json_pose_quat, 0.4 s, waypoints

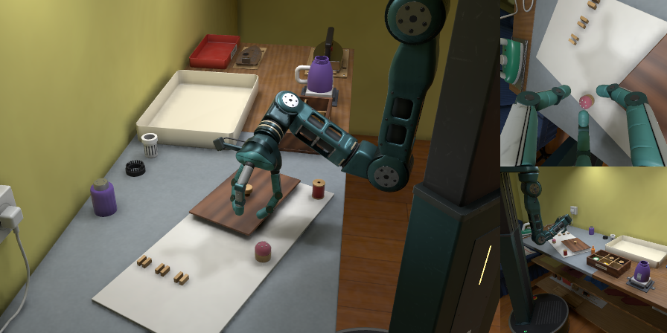R 205 303 916, -25 48 -84, 40 -74 -54, 47, tips 0 -32 152, 28 16 153, -28 16 152. Base. Camera -584 822 1616, 70 -47 -53, -56 -83 -1
{"arm": {"position": [0.205, 0.303, 0.916], "rotation": [0.276, -0.930, -0.234, 0.066], "gripper": 0.047, "thumb": [0.000, -0.032, 0.152], "index": [0.028, 0.016, 0.153], "middle": [-0.028, 0.016, 0.152]}, "base": [0.000, 0.000, 0.000]}

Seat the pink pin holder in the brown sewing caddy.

{"arm": {"position": [0.155, 0.298, 0.883], "rotation": [0.281, -0.910, -0.293, 0.086], "gripper": 0.048, "index": [0.028, 0.016, 0.152], "middle": [-0.027, 0.016, 0.153]}, "base": [0.001, 0.000, -0.001]}
